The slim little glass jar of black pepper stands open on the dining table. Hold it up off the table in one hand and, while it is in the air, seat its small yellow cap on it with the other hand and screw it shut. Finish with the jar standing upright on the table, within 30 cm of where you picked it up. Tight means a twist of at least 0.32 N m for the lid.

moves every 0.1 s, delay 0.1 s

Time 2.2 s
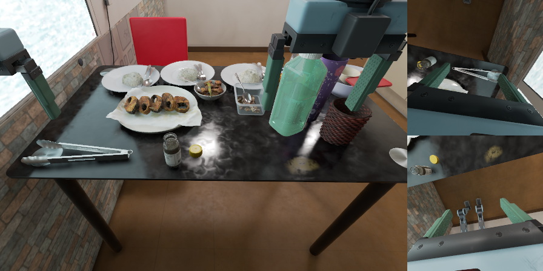C543 R539543312499600500600501500110e606505275 L424554321500600500400500500110e377517263

hold
R497503503500502500500 L504502500499497497500
R492507508500505500500 L510506501497492493500
R487512513500508500500 L515511501495487488500
R484515517500510500491 L520513502494483484494
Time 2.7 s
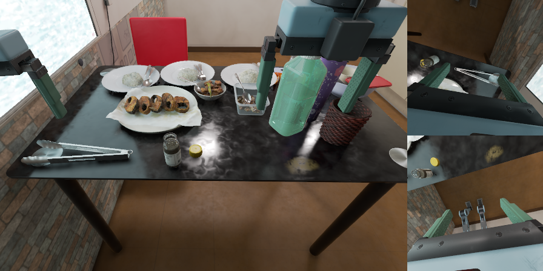C542 R537545314499600500600501495110e604505277 L427556321507600497401507492110e377518263

R482517518500511500500 L523514502494480482500
R481517519500512500494 L524514503493480482495
R482517519501512500500 L523513503493480481500
R482517519501512500493 L523513503493480481496e492513494
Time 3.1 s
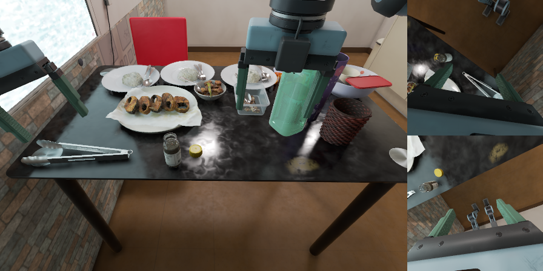C543 R528553323499600500597500475095e594508283 L438562322538592494415532458099e375525263

R481517519500512500500 L523513503493480481500
R481517519500511500493e477504509 L523512504494480482495
R481517519501511500500 L522512505494480482500
R478516519501512500494 L516514505493479481496
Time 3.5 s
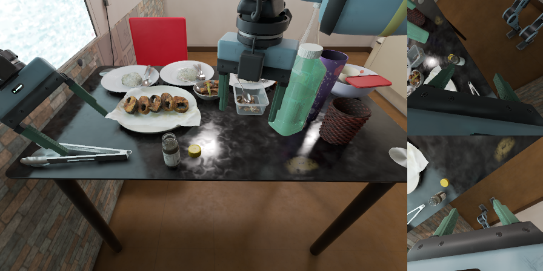C543 R520560330499600500592501461081e584510286 L447567324559581500438545436090e371530261

R497496496500498499500 L495499500501500499500
hold
hold
L495500500500499499500
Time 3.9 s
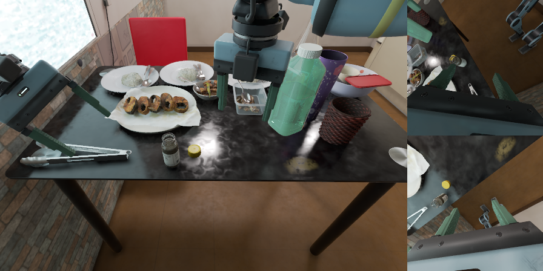C543 R520560331499600500592500460075e583510287 L448567324560580500439545435086e370530261

R494499499
L496501500
L498501500
L502502500
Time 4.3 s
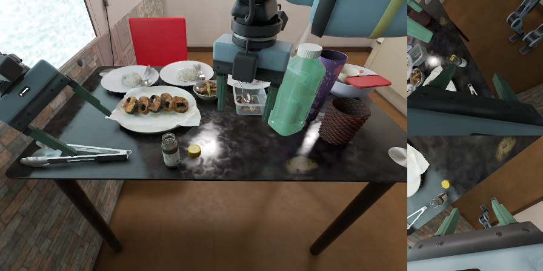C542 R520560331499600500592500460075e583511288 L449567324560580500439546435086e370531261

L504501501
R497501502
L501502503500500500494
L511504505
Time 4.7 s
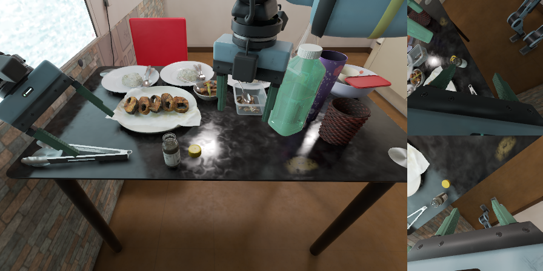C542 R520560331500600500592500460075e583511288 L450567324560580500439546435086e371531262

L521505507
L528504506
L523503505
L510503503
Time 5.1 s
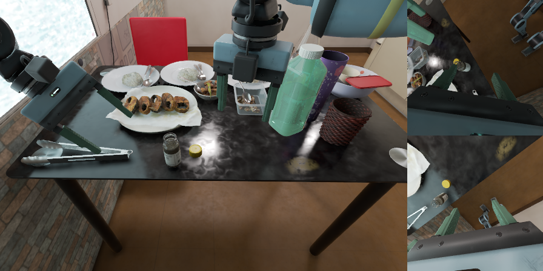C542 R520560331500600500592500460075e584511288 L460569326560580500439546435080e376530267

L502501501
hold
hold
hold
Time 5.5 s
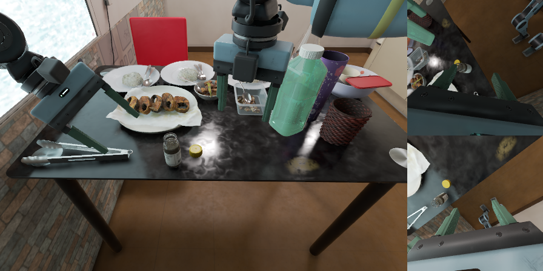C542 R520560331500600500592500460075e584511287 L462569327560580500439546435080e378530269

L500500500e499509501
Re500500500 Le499518503
Le500522503
Le501521503
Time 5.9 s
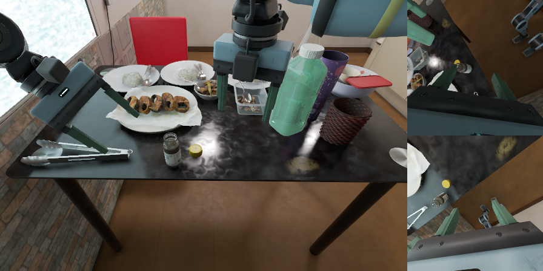C543 R520560331500600500592500460075e584511287 L462569327560580500439546435080e378534269

Le502522504
Le502520503
Le504523504
L501498500e505521504
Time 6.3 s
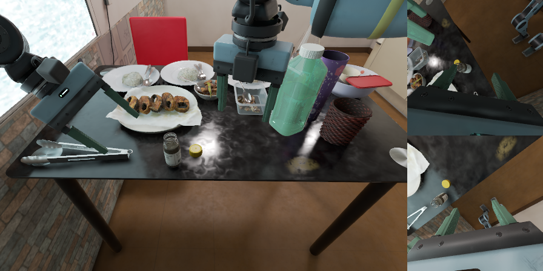C543 R520560331500600500592500460075e584511287 L461569327560580500440546435080e379543271

Le506522504
Le507522504
Le508522504
Le509523504
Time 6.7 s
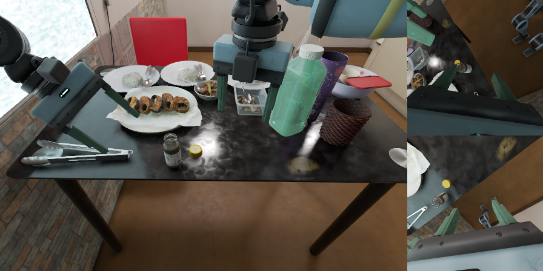C543 R520560331500600500592500460075e584511287 L461570327560580500440546435080e381553273

L501500500500501499500e511523505
Le513524505
L501500500500500500500e514523505
Le516522505
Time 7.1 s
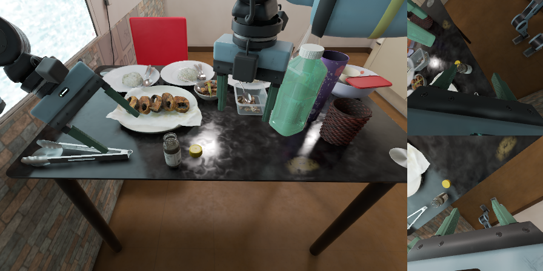C543 R520560331500600500592500460075e584510287 L462569327561579500440546435080e387565275

Le518522506
L500500500e515517504
Le508508502
hold
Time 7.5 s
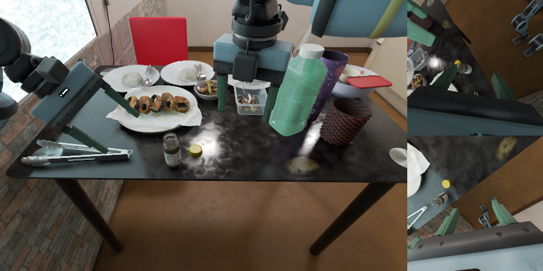C543 R520560331500600500592500460075e584511287 L461569327561580500440546435080e393572276

hold
R499501501500501500493 L501501500500499499500
R495505505500503500500 L503504501498495495500
R490509510500506500500 L506508502496490491500
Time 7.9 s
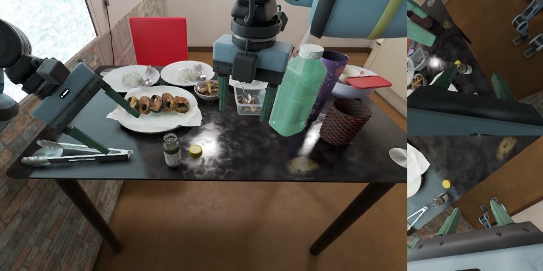C543 R520560331500600500591500459068e584511288 L462570327562579501441547434080e393573276

R485514515500509500500 L508512503494484486500
R482517519500511500500 L510514503493480482500
R480518520501511500500 L510515504493479481500
R480518520501511500500 L510515505493479481500
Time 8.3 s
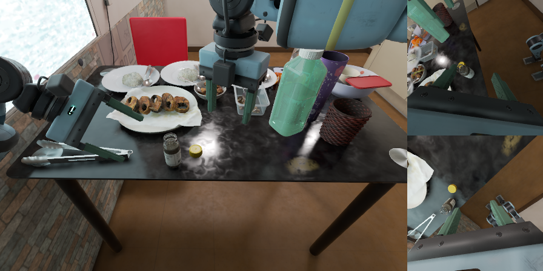C543 R513567338500600499585500447068e576514290 L466575328576564512471550418080e391582269

R481518519501512500500 L509515506493480480500
R481519519501512500500 L508516506493480480500
R482521519500512500500 L507516506493479481500
R483522518500512500500 L507515507493479481500
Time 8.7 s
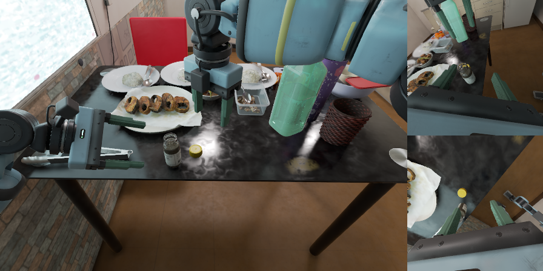C543 R504575346500600500574500432068e563520293 L469582331585542532512543411080e390595256

R484524516501511500500 L506515507493479481500
R486526514501511500500 L505516507493479481500
R488528512501511500500 L504517508493479481500
R491529509501511500500 L503516508493480481500
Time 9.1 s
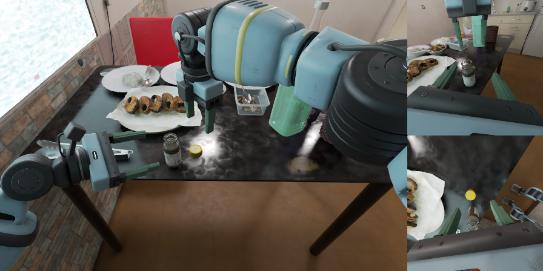C542 R498586353500600499561500420068e548530293 L472589334580522555550525417080e396608243

R494529506501509500500 L502515507494481482500
R497526504501505500500 L502514507495483485500
R499519502 L502512505496489490500
R499512500 L502510504498494495500
